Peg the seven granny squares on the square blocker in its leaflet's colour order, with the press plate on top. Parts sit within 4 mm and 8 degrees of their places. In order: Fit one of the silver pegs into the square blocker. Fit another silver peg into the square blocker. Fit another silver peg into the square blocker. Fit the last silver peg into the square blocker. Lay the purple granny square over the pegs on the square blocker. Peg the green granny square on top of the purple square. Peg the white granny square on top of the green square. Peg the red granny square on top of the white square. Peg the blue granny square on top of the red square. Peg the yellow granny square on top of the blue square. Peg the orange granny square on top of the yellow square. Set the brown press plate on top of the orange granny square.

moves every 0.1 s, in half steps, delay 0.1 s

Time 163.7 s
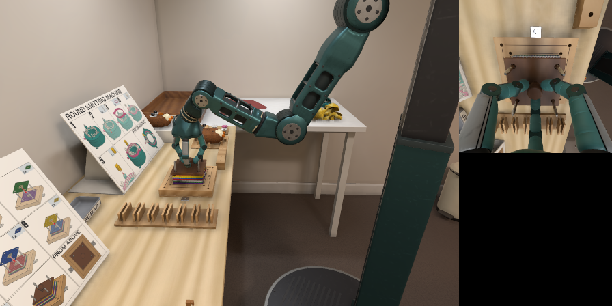C524 R468601464498600501585502447023t500479651i517510651m483510651e545568452

hold
Rt500501499
R500498500i499499499m501499499
R500486500
R500468500t500499500i501500499m499501499
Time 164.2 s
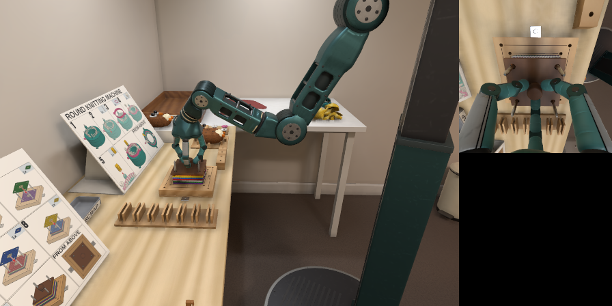C524 R468601464499600501585502447024t500478650i517510650m483510650e545568452

R498440500t500490501i509505500m490506500
R500416500t500481501i517510501m483510501
R500404500t500486501i514508502m486508502
R500404502t500494501
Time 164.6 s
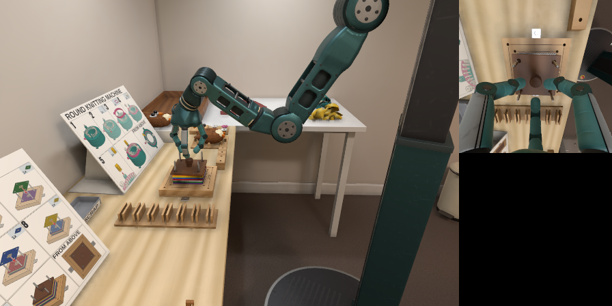C524 R468590464498600501585502447043t500468651i525514650m475515650e541565452

R500416502m497501501
R500434500i501501501
R500464500
hold
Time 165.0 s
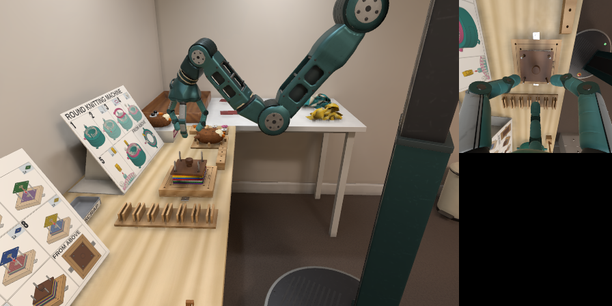C524 R468572464498600501585502447059t500462652i533519652m467519652e532560452

hold
hold
hold
hold
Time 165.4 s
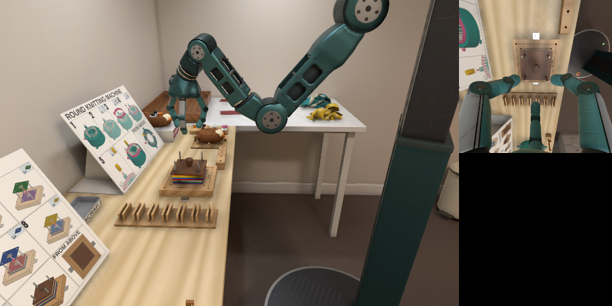C524 R468570464499600501585502447060t500462652i533519653m467519652e531559452

hold
hold
hold
hold
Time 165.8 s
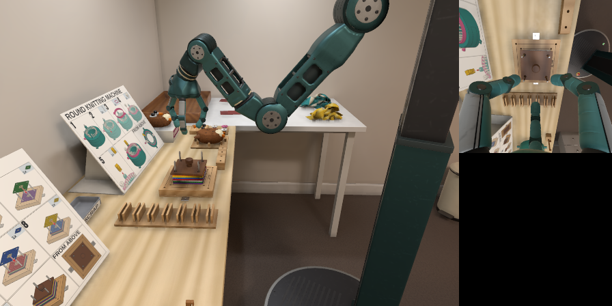C524 R468570464499600501585502447060t500462652i533519653m467519652e531559452

done
